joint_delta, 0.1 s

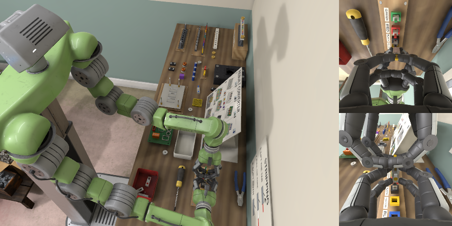R joints 6 21 35 28 107 -113 29, 607 -17 933, 2 94 -34, 100 -1 2, 10, tips 19 -13 146, 18 14 146, -18 13 146, -18 -13 146. L joints -14 22 58 25 63 -124 -120, 605 -17 961, 0 -34 -94, 100 -2 0, 1, tips 18 10 130, 18 -7 131, -18 -14 127, -18 -3 127. Torso joints 718. Base. Camera 527 -522 1990, -10 62 -78, 99 17 0

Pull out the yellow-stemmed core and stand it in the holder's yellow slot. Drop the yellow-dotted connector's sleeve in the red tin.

R503509484492495502487490t500524487i500464479m500466479r500534480 L502504500498501497500499t500487490i500523483m500513493r500487489 B500500500
